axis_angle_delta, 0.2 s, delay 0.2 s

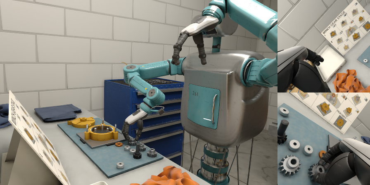R 471 -88 844, 0 0 -100, 96 -28 0, 19, tips 15 30 125, 21 64 126, 4 63 126. L 446 220 1212, 0 0 -100, -100 0 0, 96, tips 15 12 123, 21 -106 124, 4 -106 125. Base. Camera 903 709 1226, -49 -85 -18, -87 49 4

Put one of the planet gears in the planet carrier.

right position: 0.0 0.0 0.0; gripper: 0.2; thumb: 0.0 0.7 -0.2; index: 0.0 -0.5 -0.1; middle: 0.0 -0.4 0.0
left position: 0.0 0.0 0.0
base: 0.0 0.0 0.0
